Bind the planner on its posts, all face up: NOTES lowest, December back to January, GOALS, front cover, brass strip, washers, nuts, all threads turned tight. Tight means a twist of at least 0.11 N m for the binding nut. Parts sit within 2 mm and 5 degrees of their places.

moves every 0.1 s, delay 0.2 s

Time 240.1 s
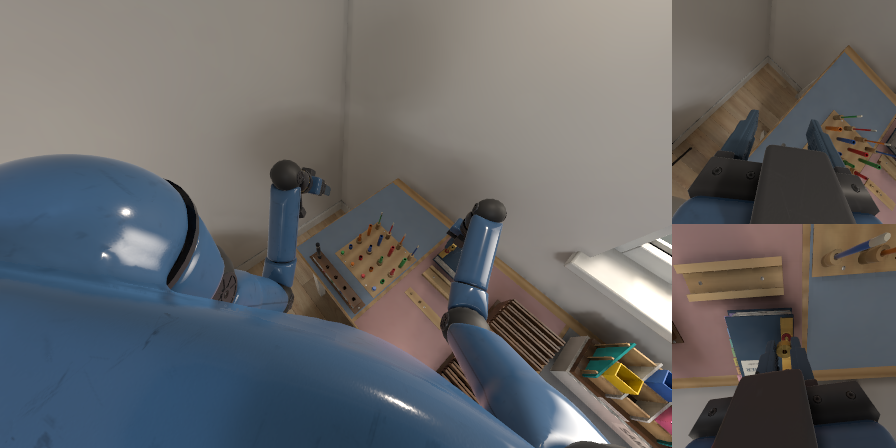C559 R605688331500600500425500566021e571639259 L485650372526583550594491467070e458651281

R500506499500500500500
R500504500
R500502500
R500501500
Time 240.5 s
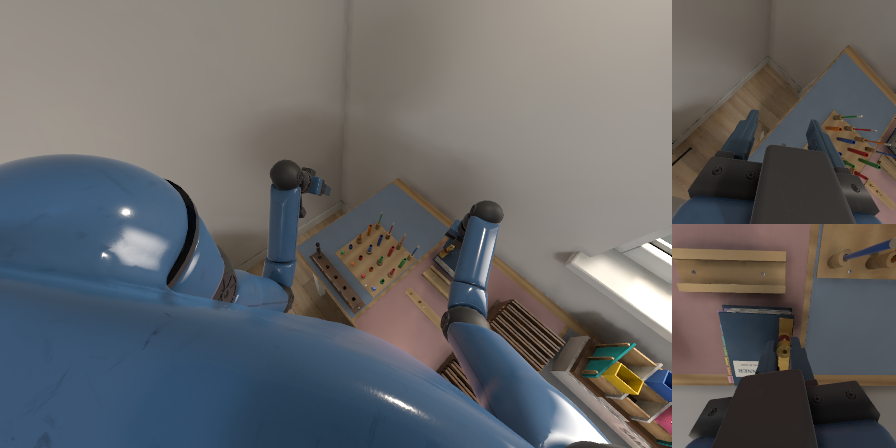C559 R605690331500600500425500566021e571639259 L485650372526583550594491467070e458651281

hold
R500500500
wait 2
R499502499
R499504499
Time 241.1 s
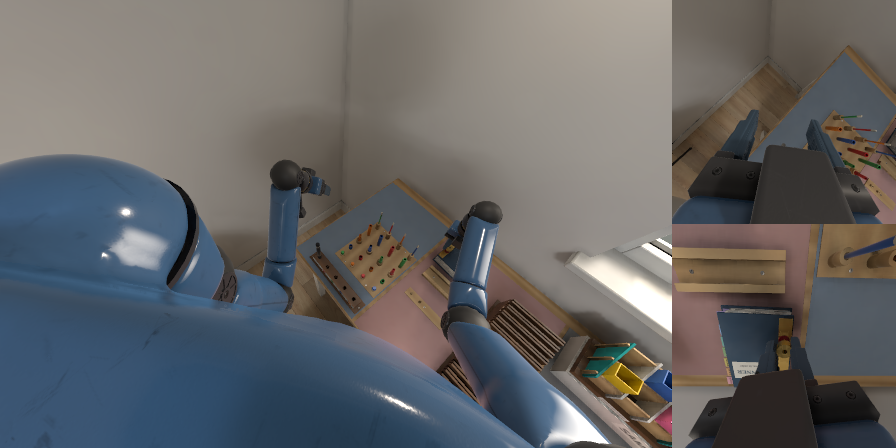C559 R605691331500600500425500566021e571639259 L485650372526583550594491467070e458651281

R499505499
R500506500
R500505500
R500503500500504500500
